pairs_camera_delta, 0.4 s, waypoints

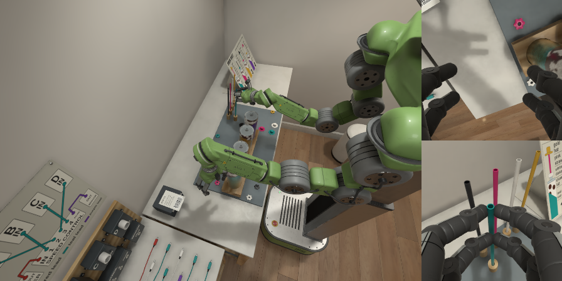R 160 -276 1133, -46 -29 84, 82 -50 27, 3, tips 19 -10 147, 18 9 147, -18 7 146, -18 -5 147. L 8 183 831, 8 58 81, 73 -58 35, 76, tips 18 46 146, 18 -46 147, -18 -46 146, -18 46 147. Base. Camera 1022, -8 -58 -81

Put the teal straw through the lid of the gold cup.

R: position x=-1 y=-5 z=-6 grip=-3 thumb thumb_x=+0 thumb_y=+8 thumb_z=-4 index index_x=+0 index_y=-14 index_z=-6 middle middle_x=+0 middle_y=-11 middle_z=-5 ring ring_x=+0 ring_y=+11 ring_z=-5 | L: position x=+0 y=+0 z=+0 grip=+1 thumb thumb_x=+0 thumb_y=+1 thumb_z=+0 index index_x=+0 index_y=+0 index_z=+0 middle middle_x=+0 middle_y=+0 middle_z=+0 ring ring_x=+0 ring_y=+1 ring_z=+0 | base forward=+0 left=+0 turn_left=+0.0
